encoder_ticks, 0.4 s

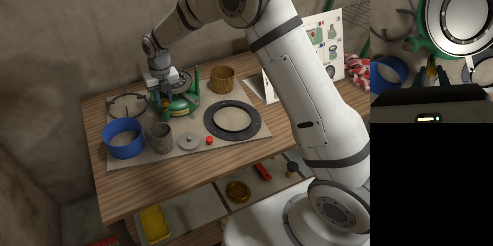R joints -18 39 91 0 49 -160, 623 183 123, 1 0 -100, -3 -100 0, 30. Torso joints 478. Base. Camera -30 349 697, 65 -24 -72, -39 -92 -5
1844,2492,3082,2048,2610,225,30,478,0,0,2048

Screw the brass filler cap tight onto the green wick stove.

1844,2513,3081,2049,2596,225,23,478,0,0,2048
